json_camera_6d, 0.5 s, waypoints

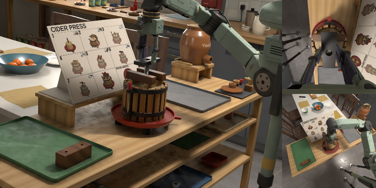R 25 -137 1668, -8 95 31, -81 -24 54, 42. Base. Camera 657, 8 -95 -31
{"arm": {"position": [0.025, -0.137, 1.668], "rotation": [-0.585, 0.207, -0.784, -0.807, -0.241, 0.539], "gripper": 0.042}, "base": [0.000, 0.000, 0.000]}

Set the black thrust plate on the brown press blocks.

{"arm": {"position": [0.023, -0.109, 1.678], "rotation": [-0.585, 0.207, -0.784, -0.807, -0.241, 0.539], "gripper": 0.032}, "base": [0.000, 0.000, 0.000]}
